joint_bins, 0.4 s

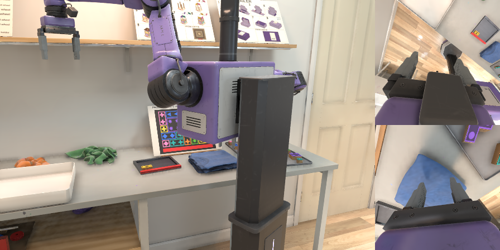R joints 97 97 52 136 43 82 86, 305 -344 90, 1 1 -100, -92 -40 -1, 60. L joints 159 -15 -48 83 63 -114 -6, 442 408 539, 0 0 -100, 0 -100 0, 94. Torso joints 830. Base. Camera -539 753 526, 70 -67 -23, -69 -72 0

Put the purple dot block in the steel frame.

118 178 140 111 138 120 97 164 128 128 128 128 128 129 128 255 129 128 128 128
